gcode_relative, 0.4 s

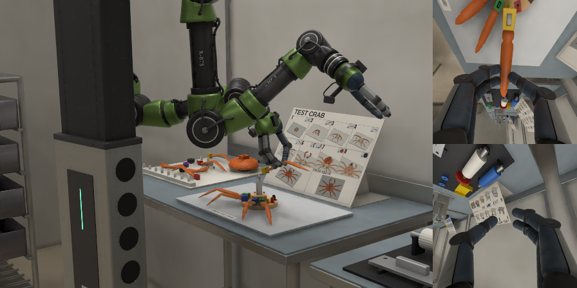R 314 -604 1229, 46 -54 -71, 72 70 -6, 25, tips 0 -21 145, 12 20 147, -12 21 147. L 340 -258 1048, -2 -41 -91, 98 -17 5, 10, tips 0 14 144, 12 -14 146, -12 -13 146. Base. Camera -1042 -1391 1436, 69 70 -18, 71 -71 -2

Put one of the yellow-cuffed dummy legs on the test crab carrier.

T1 G91 G1 X-0.1 Y0.1 Z0.1
T2 G91 G1 X-0.8 Y-6.6 Z-64.9 A11.1 B3.6 C-2.0 S0.0
